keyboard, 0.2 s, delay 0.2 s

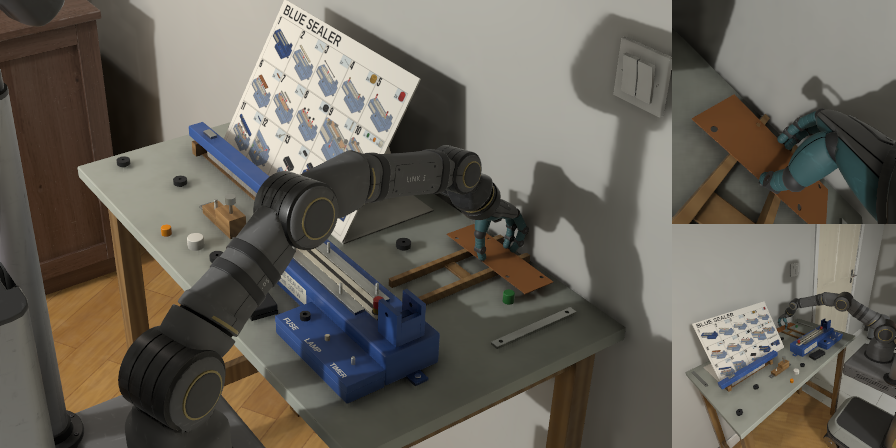R 256 992 1476, 1 100 1, 84 -1 54, 43, tips 13 12 105, 18 67 105, 3 68 105. Base. Camera 1018, 0 54 84, 100 0 0

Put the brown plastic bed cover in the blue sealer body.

> a2 r28 s1 x15
